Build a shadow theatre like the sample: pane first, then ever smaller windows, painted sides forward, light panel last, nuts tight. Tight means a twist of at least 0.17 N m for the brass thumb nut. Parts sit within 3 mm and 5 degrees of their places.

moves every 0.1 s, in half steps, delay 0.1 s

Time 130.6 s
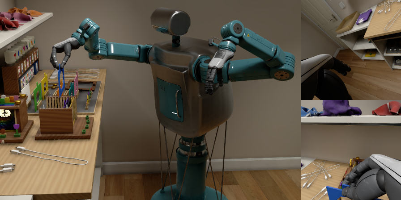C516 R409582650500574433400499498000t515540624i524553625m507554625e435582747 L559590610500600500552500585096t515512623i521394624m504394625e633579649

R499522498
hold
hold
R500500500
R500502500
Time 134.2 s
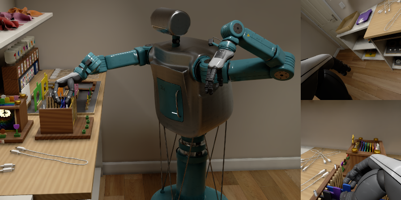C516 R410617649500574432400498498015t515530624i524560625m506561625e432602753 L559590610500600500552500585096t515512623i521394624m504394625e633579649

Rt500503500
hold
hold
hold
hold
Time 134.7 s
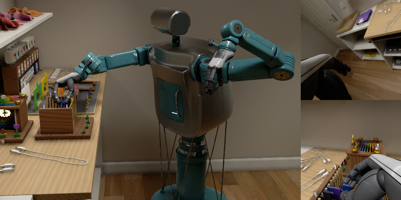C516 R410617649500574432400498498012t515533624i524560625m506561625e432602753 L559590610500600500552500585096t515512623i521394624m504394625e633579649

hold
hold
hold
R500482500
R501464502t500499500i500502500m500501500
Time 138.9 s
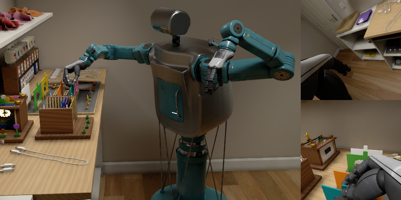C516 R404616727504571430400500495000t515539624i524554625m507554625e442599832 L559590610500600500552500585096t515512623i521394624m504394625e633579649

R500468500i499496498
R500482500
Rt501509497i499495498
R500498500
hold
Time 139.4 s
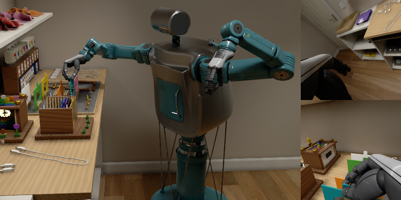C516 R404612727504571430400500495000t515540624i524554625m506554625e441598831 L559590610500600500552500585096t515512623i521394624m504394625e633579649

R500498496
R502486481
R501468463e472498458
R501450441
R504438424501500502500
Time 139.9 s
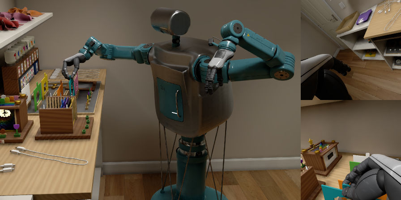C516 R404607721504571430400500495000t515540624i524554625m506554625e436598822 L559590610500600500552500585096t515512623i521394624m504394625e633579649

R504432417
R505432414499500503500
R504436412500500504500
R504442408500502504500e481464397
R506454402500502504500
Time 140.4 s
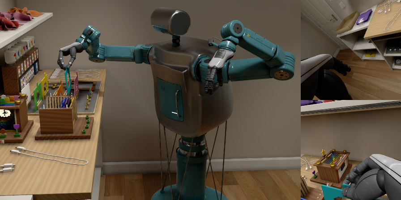C516 R404590698503572430400498494000t515540624i524554625m506554625e426592794 L559590610500600500552500585096t515512623i521394624m504394625e633579649

R507462400
R506470398497500504500
R507474395498500505500
R506480393
R507486395e529472408
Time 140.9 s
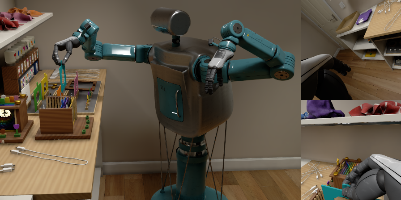C516 R405581671500572430400495495000t515540624i524554625m506554625e428585766 L559590610500600500552500585096t515512623i521394624m504394625e633579649

R505502410497502504500e528482427
R505518430
R501532459
R499532485
R500520500
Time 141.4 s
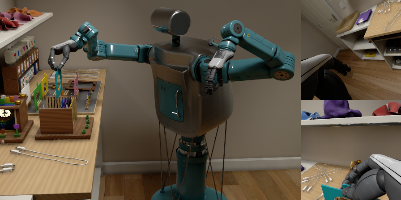C516 R406584652498571430400493496000t515540624i524554625m506554625e432585753 L559590610500600500552500585096t515512623i521394624m504394625e633579649

R499506503
hold
hold
hold
hold
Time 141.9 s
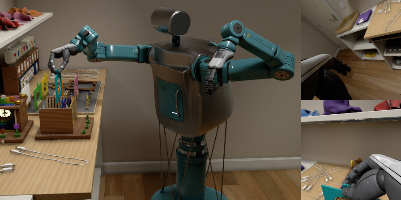C516 R406585652498571430400493496000t515540624i524554625m506554625e432585754 L559590610500600500552500585096t515512623i521394624m504394625e633579649

Rt500509497
R498500501
hold
hold
hold
R503516501501500502500
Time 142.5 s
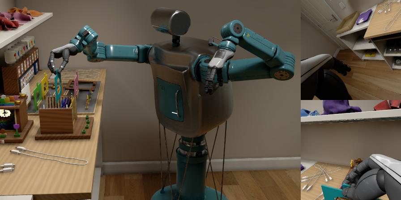C516 R406586653498571430400493496000t515540624i524554625m506554625e432585754 L559590610500600500552500585096t515512623i521394624m504394625e633579649

R505530502
R504534500
R503528501
R501518502
hold
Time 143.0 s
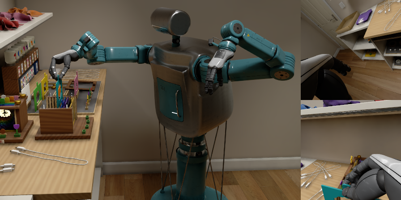C516 R406593653498571430400492496000t515540624i524554625m506554625e431590755 L559590610500600500552500585096t515512623i521394624m504394625e633579649

hold
hold
R499512498
R498526496502500499500
R499544498
R500556500e496526509
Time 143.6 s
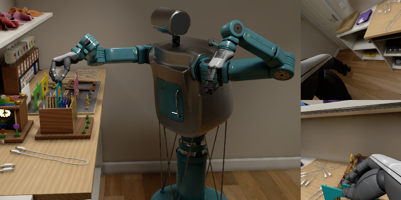C516 R406598652498572430400493496000t515540624i524554625m506554625e431593755 L559590610500600500552500585096t515512623i521394624m504394625e633579649

R500566500e496534513
R500566500e497534511
R500560500e498532510
R500548500e501526506
R500532500e500518504
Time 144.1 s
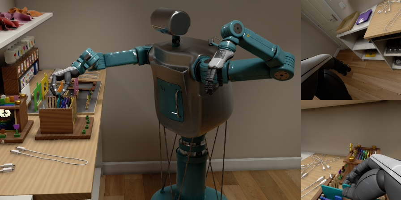C516 R406613652498572430400493495000t515540624i524554625m506554625e430601758 L559590610500600500552500585096t515512623i521394624m504394625e633579649

R500522500t500506498i499496499m500497499e500512504
R500512500t500502500i500499500m500499500
Rt500499500i500501500m500501500
Rt500499500i500501500
Rt500498500i500502500m500502500
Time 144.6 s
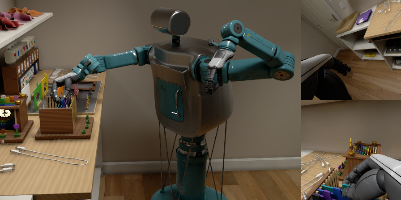C516 R406617653498572430400493496001t515539624i524555626m506555625e430602758 L559590610500600500552500585096t515512623i521394624m504394625e633579649

Rt500497500i500502500m500502500
Rt500495500i500504499m500504499
Rt500494500
Rt500493501i500502500m500502500
hold
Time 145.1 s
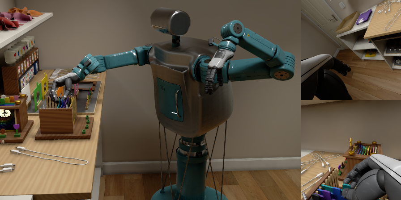C516 R406617653498572430400493496007t515538623i524559625m506559625e430602758 L559590610500600500552500585096t515512623i521394624m504394625e633579649

Rt499493501
Rt499493501
Rt499493501
Rt499493502
Rt499493502
R502500499t499493502
R502484499
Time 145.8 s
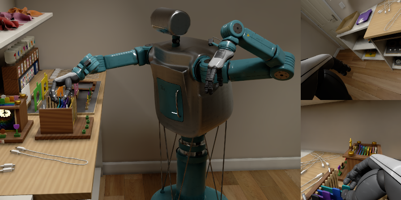C516 R406616653498572430400493496010t515534624i524559625m506559625e430602758 L559590610500600500552500585096t515512623i521394624m504394625e633579649

R502466499t499491502i500502500m500502500
R496452506t500498501
R488450520t501502500m500502500
R469460550499500498500e483480545
R450476577e477490573
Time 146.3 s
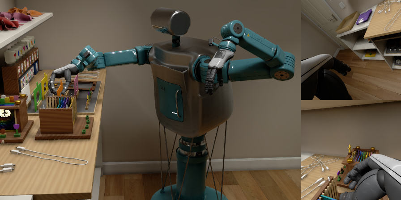C516 R403606657498572430400493496016t515530625i524561625m506561625e428597762 L560590610500600500552500585096t515512623i521394624m504394625e633579649

R442492593499500498500e478502588
R441502595500500496500e484508591
R441506595e490508590
R440506594500498496500e496506588
R440508594e501506585
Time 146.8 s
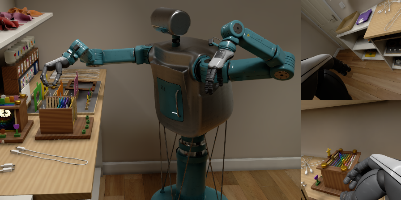C516 R388606683501571430400496495015t515531625i524561625m506561625e425598786 L560590610500600500552500585096t515512623i521394624m504394625e633579649

R440506594e505504580
R441506595500500496500e510502576
R441508595e511500571
R440508594e514502562
R442510593501500497500e516500557
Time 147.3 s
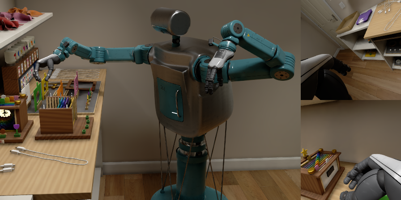C516 R373608709503571430400499495015t515531625i524561625m506561625e428599806 L559590610500600500552500585096t515512623i521394624m504394625e633579649

R445508589e517498550
R452510581499500498500e514498540
R463510559
R477506539
R489504519
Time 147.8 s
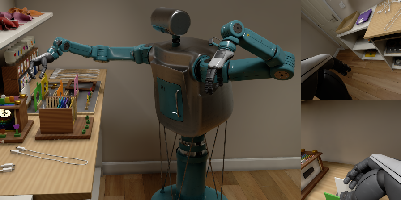C516 R363610727504571429400500494015t515531625i524561625m506561625e432599815 L559590610500600500552500585096t515512623i521394624m504394625e633579649

hold
hold
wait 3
R501500497
hold
hold
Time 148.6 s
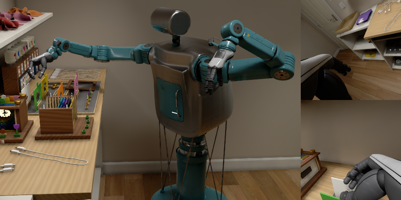C516 R362610728504571429400500495015t515531625i524561625m506561625e432599815 L559590610500600500552500585096t515512623i521394624m504394625e633579649

hold
R500520500
R500540500
R501546502
R501540502
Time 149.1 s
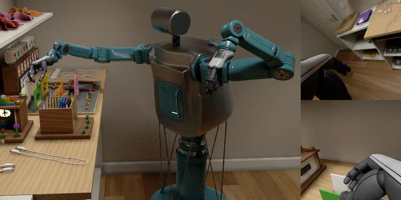C516 R362616728504571429400500495015t515531625i524561625m506561625e433601816 L559590610500600500552500585096t515512623i521394624m504394625e633579649

R500524500
hold
hold
Rt500504500i500498500m500497500
Rt500507500i500495500m500495500
hold
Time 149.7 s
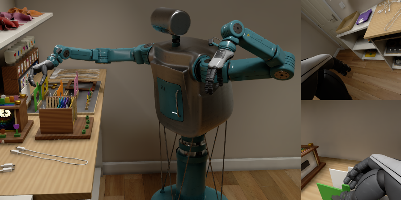C516 R362619728504571429400500495012t515533625i524560625m506560625e433602817 L559590610500600500552500585096t515512623i521394624m504394625e633579649

Rt500506500i500495500m500495500
Rt500506500i500495500m500495500
Rt500505500i500495500m500495500
Rt500503499i500499500m500499500
Rt500507497i499498499m500498498
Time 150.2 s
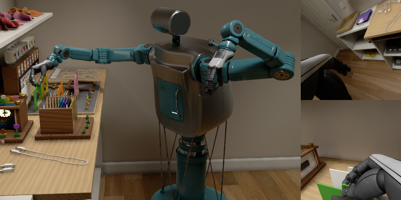C516 R362619728504571429400500495000t515539626i524554626m506554626e433602817 L559590610500600500552500585096t515512623i521394624m504394625e633579649

Rt501511495i499497498m500497497
Rt501512496i499495498m500495497
R500498500
R500484500
R500468500
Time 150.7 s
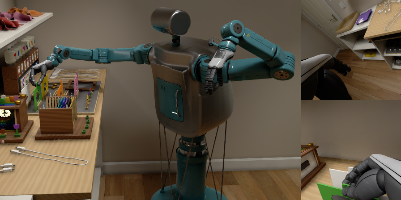C516 R362619728504571429400500495000t515541624i524555626m507555625e433602816 L559590610500600500552500585096t515512623i521394624m504394625e633579649

R500462500
R500466500
R500480500
hold
hold
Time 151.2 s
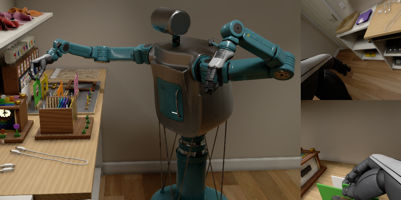C516 R362612728504571429400500495000t515541625i524555626m507555625e432600815 L559590610500600500552500585096t515512623i521394624m504394625e633579649

hold
R511488478
R522474455
R534460431e484484461
R543450417e480478447
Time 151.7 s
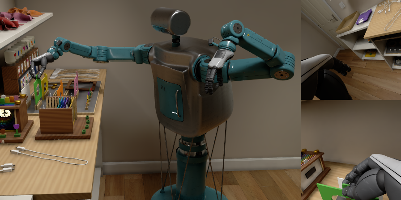C516 R367605717504571429400500495000t515541625i524555626m507555625e430599811 L559590610500600500552500585096t515512623i521394624m504394625e633579649

R546446411e480476439
R546448409
R546446409498500501500
R548446410
R548448410
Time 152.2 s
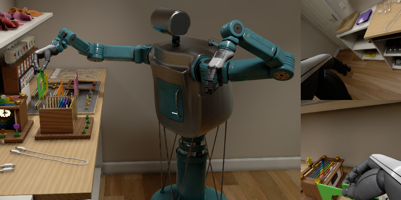C516 R378592695504570429400500495000t515541625i524555626m507555625e425592792 L559590610500600500552500585096t515512623i521394624m504394625e632579649

R550452409499500503500
R554458409e506464420
R560462411
R563466412498502501500
R565476413
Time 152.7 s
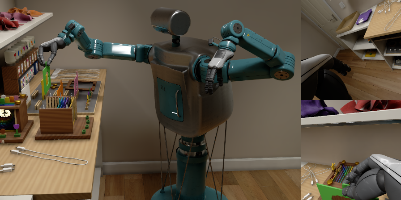C516 R393581671502570429400499495000t515541624i524555626m507555625e427584770 L560590610500600500552500585096t515512623i521394624m504394625e633579649

R560494420
R549514434e518494448
R530528462
R511530487
R502522499
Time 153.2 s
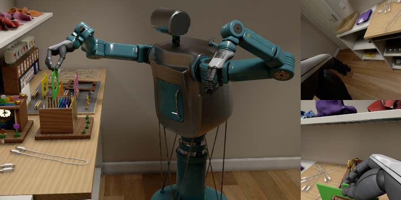C516 R403584656502570428400498496000t515541624i524555626m507555625e430583758 L559590610500600500552500585096t515512623i521394624m504394625e633579649

hold
Rt502510497i498494498
hold
hold
hold
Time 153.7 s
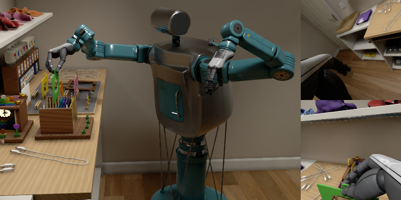C516 R403586656502570428400498496000t515541625i523554626m507554625e430584759 L559590610500600500552500585096t515512623i521394624m504394625e633579649

R498500501
hold
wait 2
R501514502498498501500
R504530503496498502500
R504536503498498501500
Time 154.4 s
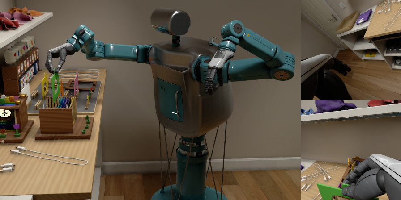C516 R403588657502569428400498495000t515541625i523554626m507554625e429587760 L560590610500600500552500585096t515512623i521394624m504394625e633579649

R502530499
R500516500
hold
hold
hold
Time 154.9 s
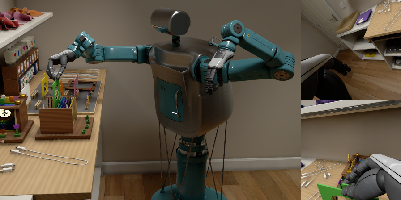C516 R403593657503569427400498494000t515541625i523554626m507554625e429589761 L559590610500600500552500585096t515512623i521394624m504394625e633579649

R499512498
R499526498
R500546500
R500560500e496528513
R500566500
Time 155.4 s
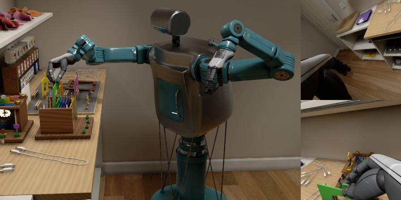C516 R403601657502569427400497494000t515541625i523554626m507554625e428594762 L559590610500600500552500585096t515512623i521394624m504394625e633579649

R502566499
R500560500
R500548500
R501532502
R501522502t501508497i499496498m499497498
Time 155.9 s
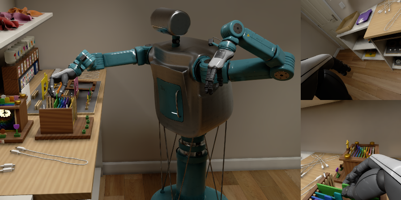C516 R403615657503569427400498494000t515541625i523554626m507554625e428602764 L559590610500600500552500585096t515512623i521394624m504394625e633579649

R500512500t500503499i500499499m500499499
Rt500499500i500501500m500501500
Rt500498500i500501500m500501500
Rt500497500i500501500m500502500
Rt500496500i500502500m500502500
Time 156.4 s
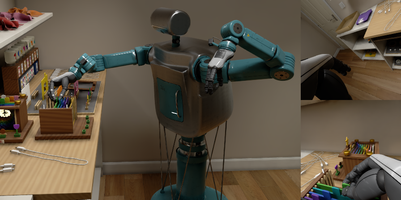C516 R403617657502569427400498494001t516540624i524557626m506557625e428603764 L559590610500600500552500585096t515512623i521394624m504394625e633579649

Rt500491500i500505500m500505500
Rt499490500m500504500
Rt499490501i500502500m500502500
Rt498491501
hold
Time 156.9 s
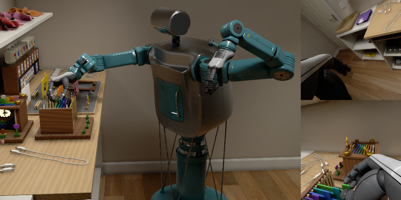C516 R403617657503569427400498494015t515530624i524561626m506561625e428603764 L560590610500600500552500585096t515512623i521394624m504394625e633579649

Rt499501500
Rt500502500
Rt500503500
hold
R500496500
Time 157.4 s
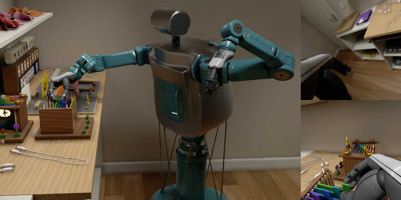C516 R403617657503569427400498494013t515533624i524560626m506561625e428603764 L559590610500600500552500585096t515512623i521394624m504394625e633579649

R500482500
R498464501t500499500i500501500m500501500e498476501
R496450509e496468506
R490446525
R477460557i500501500
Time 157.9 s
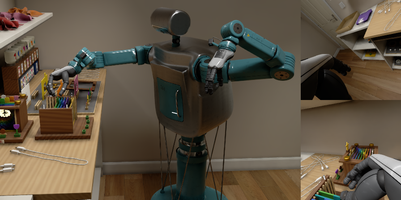C516 R402607659502569427400498494014t515532624i524561626m506561625e427597766 L560590610500600500552500585096t515512623i521394624m504394625e633579649

R464478588
R457492605e485500602
R456500608
R458502607502500499500
R458504607
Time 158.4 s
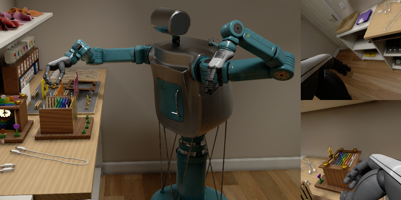C516 R391605689502569428400498495015t515532624i524562626m506561625e425597791 L559590610500600500552500585096t515512623i521394624m504394625e633579649

R458506607
R457506605e520494595
R457506605501500497500
R458504607
R458504607502500499500
